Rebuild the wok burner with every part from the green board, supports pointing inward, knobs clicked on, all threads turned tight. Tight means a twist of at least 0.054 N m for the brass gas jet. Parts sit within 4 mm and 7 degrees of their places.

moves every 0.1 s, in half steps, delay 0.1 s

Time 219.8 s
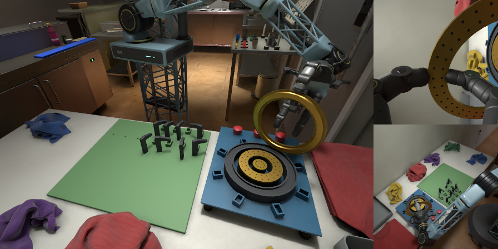C537 R573561363427506432505600504019t500479656i530623658m500522661r470627654e541497465

R499494502
hold
hold
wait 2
R490494494506500496500
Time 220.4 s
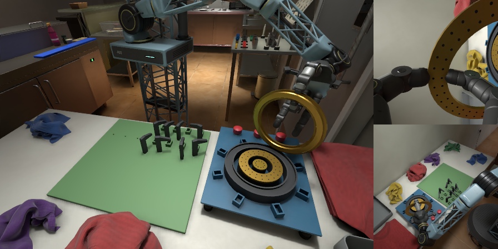C537 R573560363427507432505600504020t500480656i530623658m500523661r470627654e541497465

R481494484510500491500
R468494472515500484500
R460496467519500480500
R451500461524500473500
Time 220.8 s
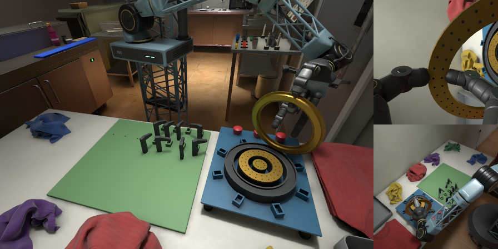C537 R568561358428520433514598514019t500480655i530623658m500523661r470627654e536488461

R448504458526500472500
R449510456527500470500
R449514456527500470500
R451522456527500470500
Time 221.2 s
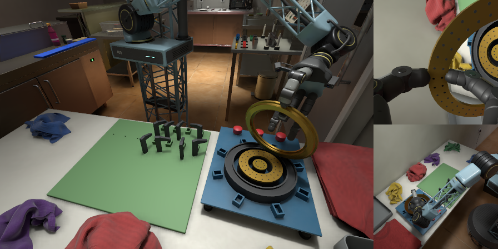C537 R558564348435545439533590530019t500480655i530624658m500523661r470627654e524476452

R450530458529500471500
R454538460529500471500
R455542462527500470500
R460546467527500470500
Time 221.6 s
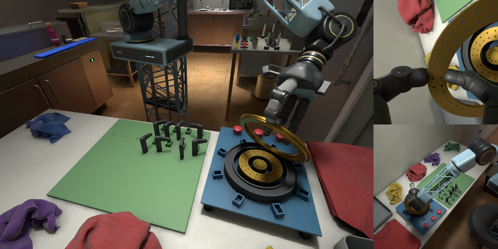C537 R548572340446568450550574546020t500479656i530624658m500522661r470627654e510469442

R461546467527500470500
R461544467526500472500
R463546468526500472500
R466552471526500472500
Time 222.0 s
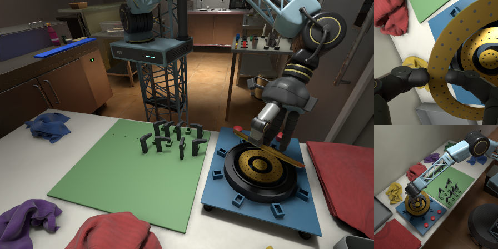C537 R542583334461585464562553558020t500479656i530624658m500522661r470627654e496469431

R469556475527500470500
R474554479524500473500
R479548483520500476500
R485540490516500481500
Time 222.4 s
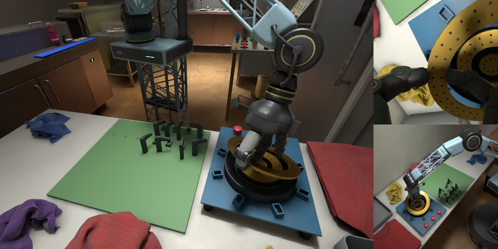C537 R537594330478595480570530565020t500479656i530624658m500522661r470627654e483475420

R490528492512500486500
R494514498507500492500
Rr500499501
hold
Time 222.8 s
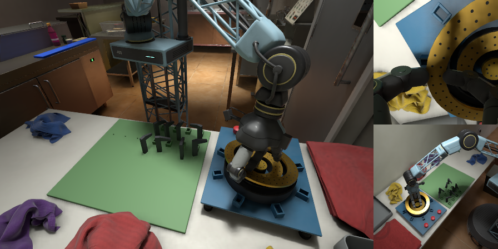C537 R536599329485598486572521566018t500479657i530624658m500520660r470627655e478479416

hold
R502500501500498500500
R506504502501498498500
R507508503501500496500
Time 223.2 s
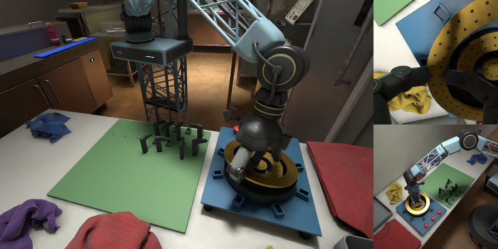C537 R536600329485598486572520566018t500479657i530624658m500520660r470626655e478479416

R507508503502500494500
R504512501505500493500
R500518500506500491500
R498520499508500490500
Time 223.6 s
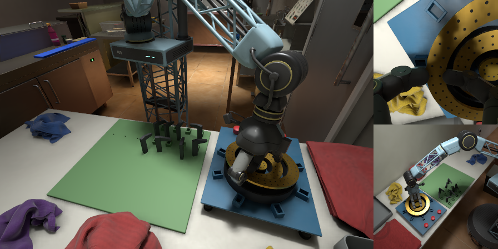C537 R537603329490599489573515567018t500479657i530624658m500520660r470626655e476482414

R498518499509500488500
R498516499509500488500
R496516499508500490500
R496510499505500493500i500505495
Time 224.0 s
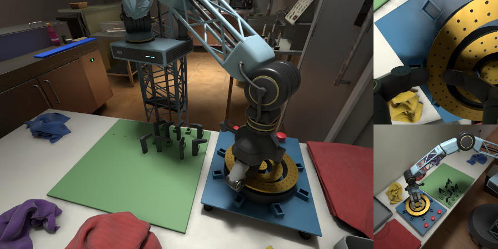C537 R537607329497600495573505568018t500479657i530624657m500520660r470626655e471486410

R498508499504500495500i500507493
R498504499
R498502499501500498500
Ri500499500
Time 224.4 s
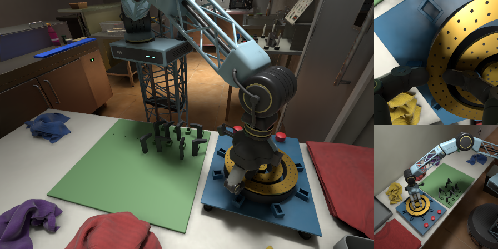C537 R537609329499600498573502568018t500479657i530630652m500520660r470626655e470488409

Ri500496504
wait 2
R500504500t500509495i500501499m500483491
Rt500501500m500499500
Rt500499500m500500501
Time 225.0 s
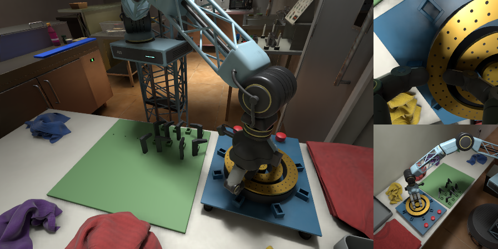C537 R537609329500600498573502568018t500478657i530625656m500520660r470626655e470488409

Rm500501500
Rt500499500m500501500
Rt500499500m500502500
Rt500495500m500506500
Rt500494500m500507500r500499501
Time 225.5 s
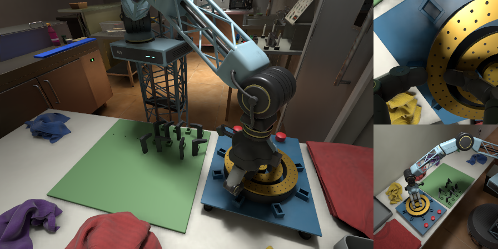C537 R537609329500600498573501568022t500476658i530625656m500521660r470626655e469489409

Rt500494500i500502498
Rt500498500m500506501r500499501
R499496502i500502498m500506502
R499488502t500501500i500502498
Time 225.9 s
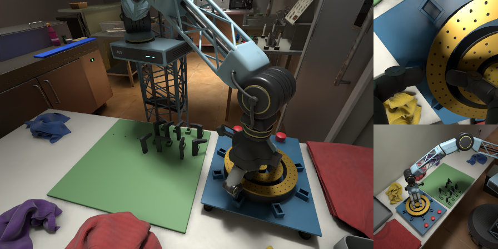C537 R537609329500600498573501568031t500471657i530626656m500526659r470625656e469488409

R501474503i500499500m500504502
R502462501m500500501
R500458500i500501499m500497500
R498466499i500503498
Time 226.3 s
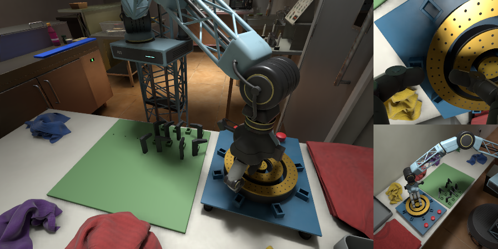C537 R537602329500600497573502568033t500472657i530621660m500528661r470625656e469484410

R498476499
hold
hold
hold
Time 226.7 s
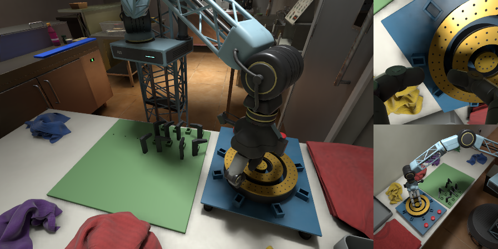C537 R537599329500600497573502568031t500472657i530624657m500526660r470625656e469483411

hold
hold
hold
R502502501
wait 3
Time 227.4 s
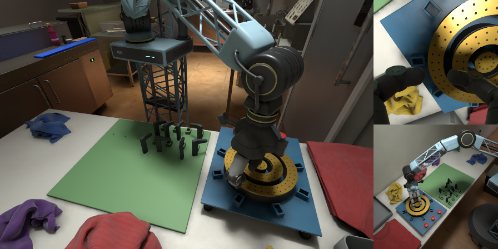C537 R537600329500600498573502568031t500472657i530625657m500526660r470625656e469483411

Rt500500501r500499501
Rt500493508i500495504m500507507r500495505
Rt500474519i500485512m500527517r500484512
Rt500450519i500474517m500549518r500475517
Rt500448511i500472517m500553509r500472516
Ri500480510r500480510
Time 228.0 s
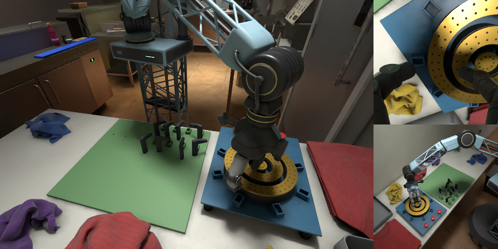C537 R537600329500600498573502568103t500438679i530605671m500564680r470606671e469483411

Rt500478497m500517498
Rt500490497m500506499
hold
Rt500500499i500497501m500498500r500497501
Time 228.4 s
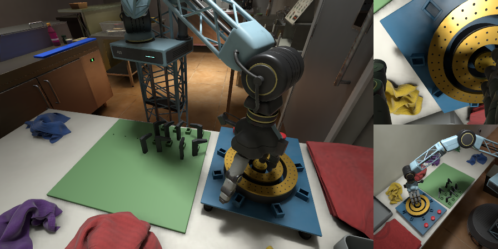C537 R537600329500600498573502568152t500408677i530591678m500591678r470591678e469483411

R495498507502496501500t500504499i500494500m500494499r500494500
R490498515502490501500t500508499i500491500m500492499r500491500
R482496529502480501500t500510500i500490500m500491500r500490500
R475494540504472501500t500510500i500490500m500491500r500490500
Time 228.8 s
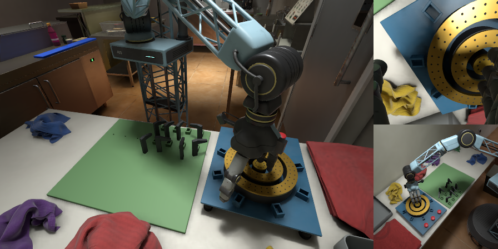C537 R536600331499600498570502571145t500414676i530583678m500583678r470582678e467481411

R470494548505466504500t500509500i500490500m500490500r500490500
R468496554505462504500t500507500i500490500m500489500r500490500
R467496556505460504500t500506500i500490500m500489500r500490500
R466494558507460505500t500506500i500489500m500489500r500489500
